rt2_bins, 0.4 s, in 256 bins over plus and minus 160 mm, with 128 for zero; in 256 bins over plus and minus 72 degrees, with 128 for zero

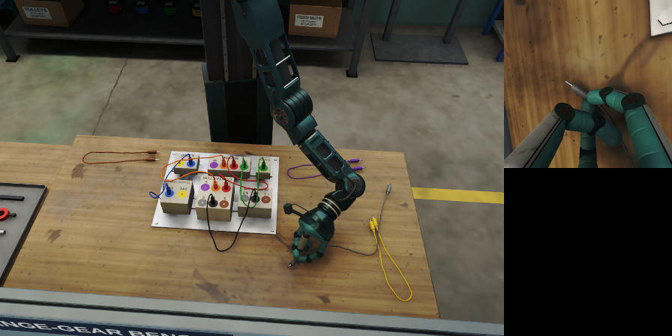R 479 73 853, 32 -47 -82, -46 68 -57, 14, tips 0 29 106, 7 4 148, -8 4 148. Base. Camera 962 -138 1866, -63 11 -77, 17 99 0

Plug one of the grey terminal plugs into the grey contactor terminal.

0 127 128 146 128 128 128 255 128 128 126 128 128 128 128 128 128 128 128 128
